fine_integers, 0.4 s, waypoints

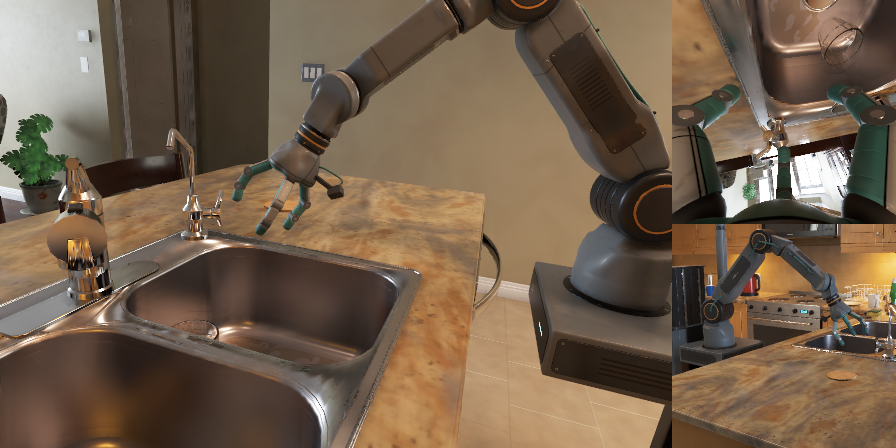R 679 163 985, 47 19 -86, 43 81 41, 107, tips 0 -61 147, 53 31 147, -53 31 147. Camera 313 820 1209, 31 -90 -30, -94 -34 6
67901,16312,98464,7386,25841,4441,10702,0,-6147,14652,5319,3070,14670,-5330,3097,14661

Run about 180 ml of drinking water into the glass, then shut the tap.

72295,5003,97305,941,26378,3819,10731,0,-6161,14650,5327,3066,14670,-5321,3095,14669
